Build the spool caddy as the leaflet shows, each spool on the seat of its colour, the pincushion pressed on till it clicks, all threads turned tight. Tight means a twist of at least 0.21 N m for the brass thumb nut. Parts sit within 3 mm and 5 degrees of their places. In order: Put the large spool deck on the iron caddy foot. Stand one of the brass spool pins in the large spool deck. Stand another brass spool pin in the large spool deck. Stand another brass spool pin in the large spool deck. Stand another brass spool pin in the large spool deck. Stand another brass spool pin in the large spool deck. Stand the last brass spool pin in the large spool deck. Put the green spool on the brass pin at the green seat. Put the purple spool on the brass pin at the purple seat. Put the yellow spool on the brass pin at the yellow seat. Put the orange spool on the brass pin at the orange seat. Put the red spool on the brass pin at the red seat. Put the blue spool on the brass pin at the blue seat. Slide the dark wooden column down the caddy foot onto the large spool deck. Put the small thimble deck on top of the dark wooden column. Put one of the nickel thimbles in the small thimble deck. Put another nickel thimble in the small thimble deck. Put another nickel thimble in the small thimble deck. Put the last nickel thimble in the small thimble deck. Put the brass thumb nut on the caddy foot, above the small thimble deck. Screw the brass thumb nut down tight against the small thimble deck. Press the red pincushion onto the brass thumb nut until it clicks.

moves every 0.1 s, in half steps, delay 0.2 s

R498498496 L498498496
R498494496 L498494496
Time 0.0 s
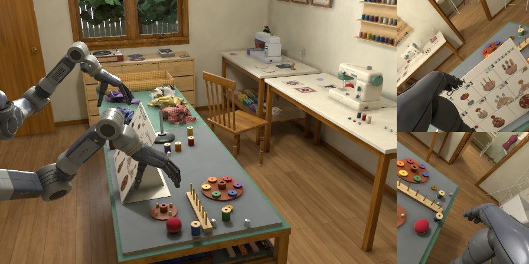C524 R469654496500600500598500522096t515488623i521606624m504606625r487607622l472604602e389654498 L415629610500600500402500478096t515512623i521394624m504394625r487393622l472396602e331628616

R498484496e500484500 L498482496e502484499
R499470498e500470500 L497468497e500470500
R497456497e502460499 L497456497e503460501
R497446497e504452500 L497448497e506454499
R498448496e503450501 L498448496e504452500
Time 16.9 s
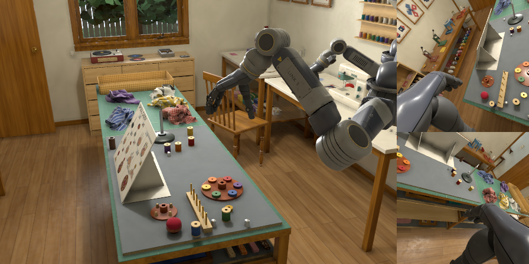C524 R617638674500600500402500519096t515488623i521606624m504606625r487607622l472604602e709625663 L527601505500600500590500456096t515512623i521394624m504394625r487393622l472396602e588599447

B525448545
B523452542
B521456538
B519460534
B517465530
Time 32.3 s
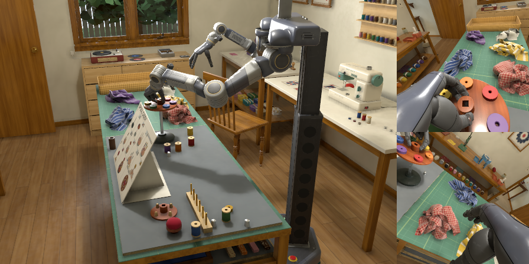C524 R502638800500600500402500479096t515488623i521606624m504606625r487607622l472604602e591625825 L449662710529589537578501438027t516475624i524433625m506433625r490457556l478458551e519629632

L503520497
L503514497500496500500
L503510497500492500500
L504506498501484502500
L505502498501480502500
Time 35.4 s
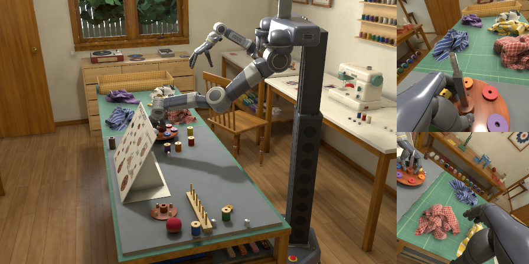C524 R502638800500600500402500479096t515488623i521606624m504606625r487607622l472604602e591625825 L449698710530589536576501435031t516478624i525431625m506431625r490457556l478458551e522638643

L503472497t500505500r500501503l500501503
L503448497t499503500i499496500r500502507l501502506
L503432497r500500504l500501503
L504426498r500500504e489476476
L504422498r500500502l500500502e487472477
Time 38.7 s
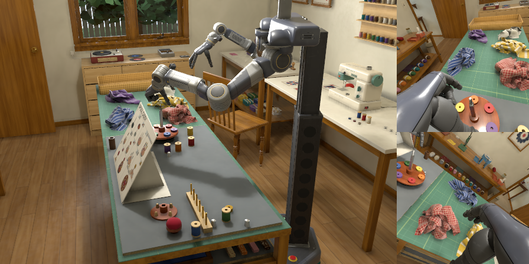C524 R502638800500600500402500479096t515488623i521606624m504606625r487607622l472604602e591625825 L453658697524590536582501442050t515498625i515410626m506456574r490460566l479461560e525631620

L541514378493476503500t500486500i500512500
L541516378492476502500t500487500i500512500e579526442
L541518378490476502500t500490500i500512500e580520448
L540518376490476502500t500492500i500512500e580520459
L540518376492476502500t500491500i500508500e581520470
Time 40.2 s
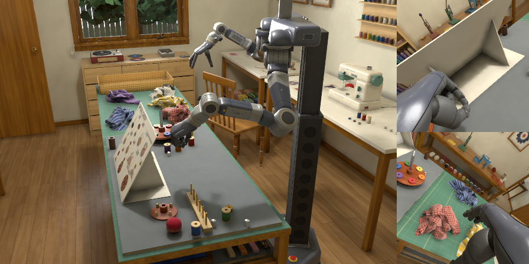C524 R502637799500600500402500479096t515488623i521606624m504606625r487607622l472604602e591625825 L484675591498598519599500512000t515462622i516444623m506456572r490460564l479461558e584646596

L538522381490476498500m500500501r500500501l500500501e521494497
L537522380490476498500e515490493
L537524380490474498500e508488490
L538524381490474498500e503486488
L538524381490476498500e496484486
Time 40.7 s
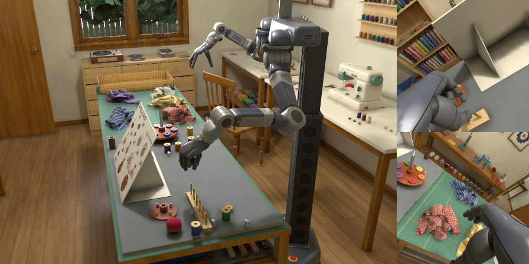C524 R502637799500600500402500479096t515488623i521606624m504606625r487607622l472604602e591625825 L493681561496599511595500532008t515469624i515437625m506456574r490460566l478461559e589644594

L538524381492476497500e488480483
L536524382491476495500e480476480
L534524386491476495500e473472479
L529520403492480497500
L521516431492484497500
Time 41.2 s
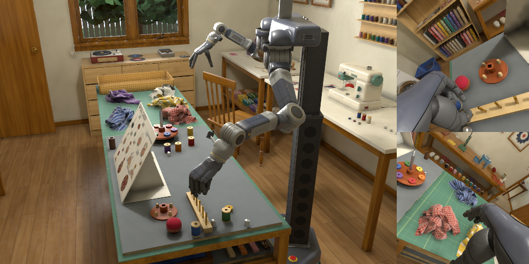C524 R502637799500600500402500479096t515488623i521606624m504606625r487607622l472604602e591625825 L503689528499600503585499553008t515469624i515437625m506456574r490460566l478461560e585638589

L512508464
hold
L501498502
hold
hold
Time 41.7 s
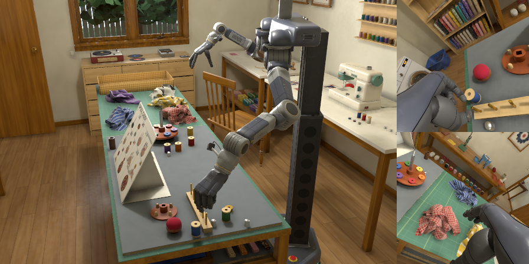C524 R502637799500600500402500479096t515488623i521606624m504606625r487607622l472604602e591625825 L506691518500600500581500559008t515469624i515437625m506456574r490460566l478461560e582635588

hold
L501498502
L499498503
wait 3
L503512503
L503526503
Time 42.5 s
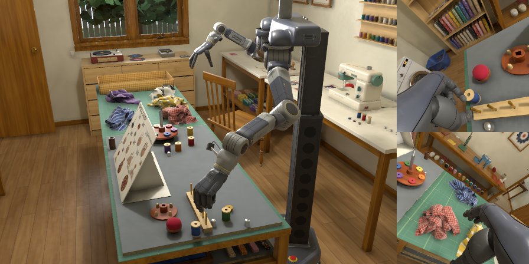C524 R502637799500600500402500479096t515488623i521606624m504606625r487607622l472604602e591625825 L505691518500600500581500559008t515469624i515437625m506456574r490460566l478461560e581635588

L502530505
L502528505
L501516502
L503504501
hold
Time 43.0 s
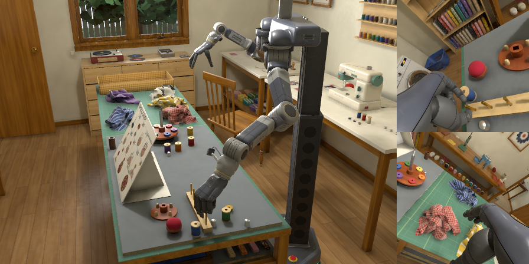C524 R502637799500600500402500479096t515488623i521606624m504606625r487607622l472604602e591625825 L506698519500600500581500559008t515469624i515437625m506456574r490460566l478461560e580638589

hold
hold
hold
Lt500495500i500503500
hold
Lt500495500i500504500
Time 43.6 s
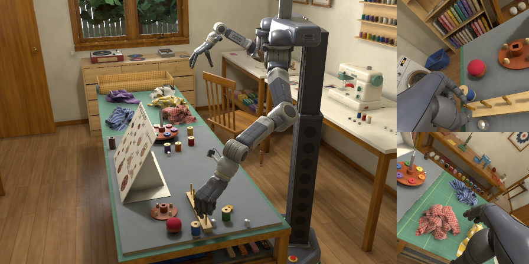C524 R502637799500600500402500479096t515488623i521606624m504606625r487607622l472604602e591625825 L506698519500600500581500559007t515469624i515437625m506456574r490460566l478461560e580638589

Lt500496500i500504500
Lt500496500
Lt500496500i501504500
Lt500496500i501504500
Lt500496500
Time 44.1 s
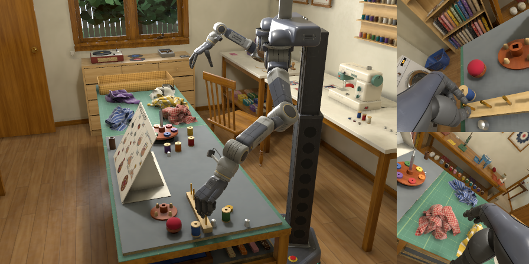C524 R502637799500600500402500479096t515488623i521606624m504606625r487607622l472604602e591625825 L506698519500600500581500559000t515462624i516442625m506456574r490460566l478461560e580638589

Lt500497499i500502499
Li500502499m500500498r500500498l500500498
L503486501t500495498i500505498m500500497r500500497
L503462501l501500497
L510442517500504500500i501505499m500500497r500499498l501499498
L523434546500514500500e559502504
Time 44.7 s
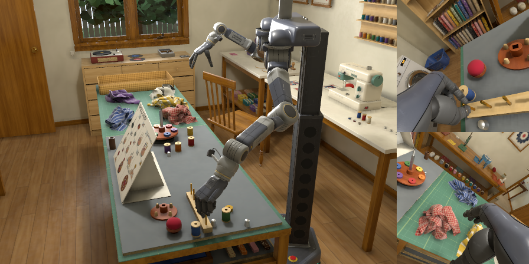C524 R502637799500600500402500479096t515488623i521606624m504606625r487607622l472604602e591625825 L506696519500600500581500559000t515460624i516444625m506456572r490460564l478461558e581637589

L529436577500522500500
L519446604503526501500
L504458619502528499500e532546541
L495466623502530499500e499564555
L490470623502530499500e476570564
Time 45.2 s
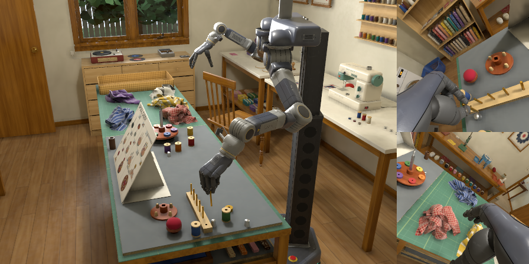C524 R502637799500600500402500479096t515488623i521606624m504606625r487607622l472604602e591625825 L510680537500600499590501545000t515460624i516444626m506456570r490459562l479460556e596643595

L487474625502528499500e463564568
L485476626502528499500e454558567
L484478624502530499500e458546561
L484482624502530499500t502495499r500500499e472530546
L482484625502528499500e484518532
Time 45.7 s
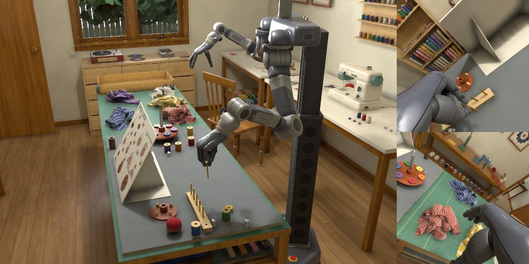C524 R502638799500600500402500479096t515488623i521606624m504606625r487607622l472604602e591625825 L506673571499600499598501519000t515460624i516444626m506456570r490459562l479460556e587660613

L479486624502528499500e487512524
L477486623502530499500e485508516
L475488624502530499500e481504511
L474490622502528499500e477502508
L474490622502528499500e473500504
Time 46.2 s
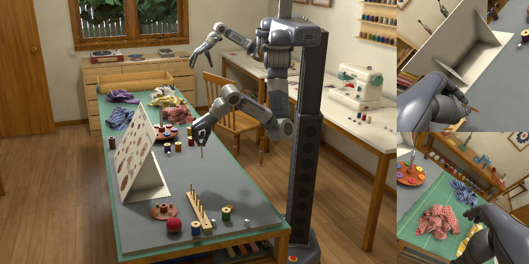C524 R502637800500600500402500479096t515488623i521606624m504606625r487607622l472604602e591625825 L500668608500600499599500489000t516460625i516444626m506456570r490459562l479460556e583664620

L474492622502528499500e468496497
L472492621502528499500e461492491
L471494619501528502500e453490488
L471496619501528502500e446486487
L469496620502526499500
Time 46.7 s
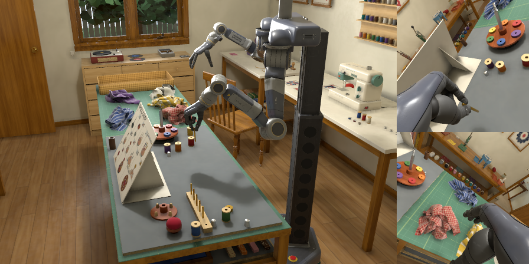C524 R502638800500600500402500479096t515488623i521606624m504606625r487607622l472604602e591625825 L493666639501600500594499466000t516460625i516444626m506456570r490459562l479460556e573662618

L468498618502526499500
L465500617501528502500
L472500598501524502500
L483500563503514501500
L489500538503508501500
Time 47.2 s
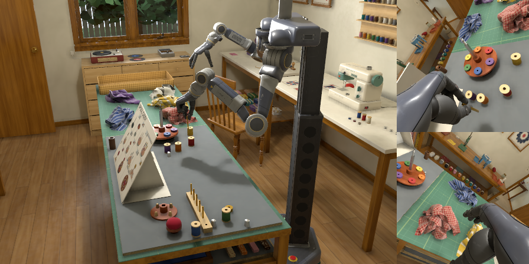C524 R502638800500600500402500479096t515488623i521606624m504606625r487607622l472604602e591625825 L484666672501600499582498443000t516460625i516444626m506456570r490459562l479460556e554656619

L491500528501508502500
L491500528501508502500
L492500530503508501500e477488504
L493500523
L498500510
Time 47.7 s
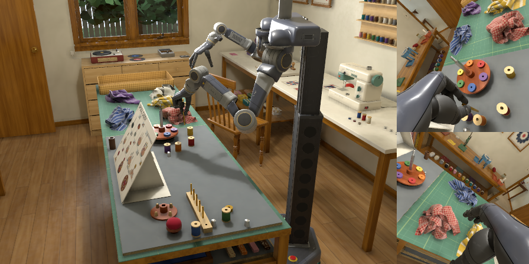C524 R502637800500600500402500479096t515488623i521606624m504606625r487607622l472604602e591625825 L480666683501600499576499435000t516460625i516444626m506456570r490459562l479460556e547654621

hold
hold
hold
hold
hold
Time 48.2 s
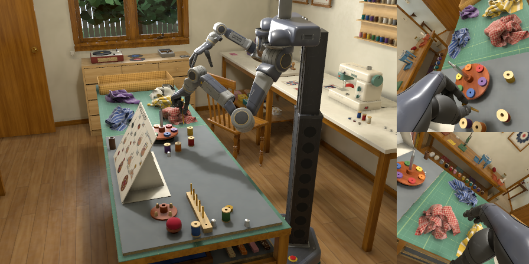C524 R502638800500600500402500479096t515488623i521606624m504606625r487607622l472604602e591625825 L479666686501600500575499434000t516460625i516444626m506456570r490459562l479460556e546653621

L502500495
hold
hold
hold
L523502520500502500500
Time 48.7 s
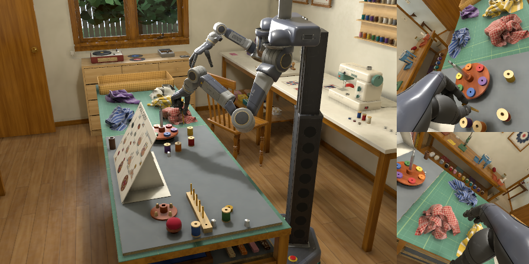C524 R502638800500600500402500479096t515488623i521606624m504606625r487607622l472604602e591625825 L479666685501600500575500434000t516460625i516444626m506456570r490459562l479460556e547653621

L539506546501502502500
L530516576
L513526600502502504500
L485534608502504504500
L460536604e443476548
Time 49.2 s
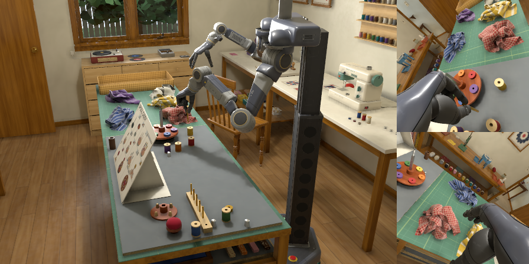C524 R502637800500600500402500479096t515488623i521606624m504606625r487607622l472604602e591625825 L485670701499600501574501433000t516460625i516444626m506456570r490459562l479460556e545656627

L437536593502502504500e437466551
L423536577502502505500e443466554
R503498497 L417528549504502505500e455468545
L420518523e465470534
L442508502502500505500e478478519
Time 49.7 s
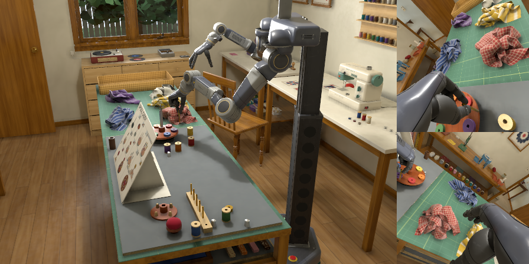C524 R502638800500600500402500479096t515488623i521606624m504606625r487607622l472604602e591625825 L468680724498600501573502431000t516460625i516444626m506456570r490459562l479460556e530647641

L465504492
L482506489
L490508492503500501500
L496506495
L500502496
